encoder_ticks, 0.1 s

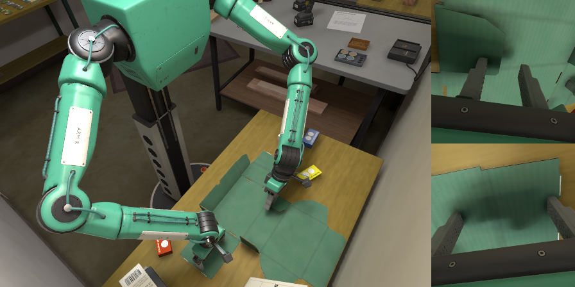R joints 55 52 -101 92 62 -53 52, 481 -336 875, 1 0 -100, 0 -100 0, 107. L joints 61 12 -106 70 83 -39 59, 553 -70 901, 0 -43 -90, 1 -90 43, 41. Torso joints 907. Base. Camera 758 -548 1843, -45 48 -76, 79 61 -8
2671,2637,894,3090,2752,1443,2635,107,2746,2180,842,2846,2989,1605,2723,41,907,0,0,2048

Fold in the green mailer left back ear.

2664,2627,890,3075,2745,1449,2636,108,2759,2184,833,2862,2981,1596,2744,40,907,0,0,2048
